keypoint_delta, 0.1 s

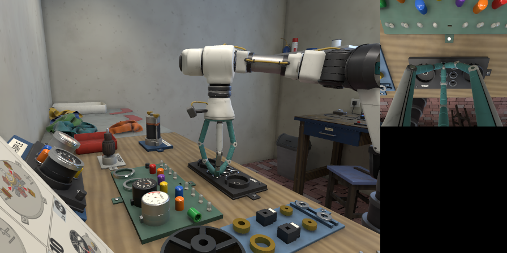R 76 245 591, 0 100 0, 4 0 100, 5, tips 0 -8 199, 8 5 199, -8 4 199. Camera 1126, 0 20 98, 100 -1 0

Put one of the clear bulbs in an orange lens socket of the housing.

R500500500500500505500500495t500505498i493496497m507496497
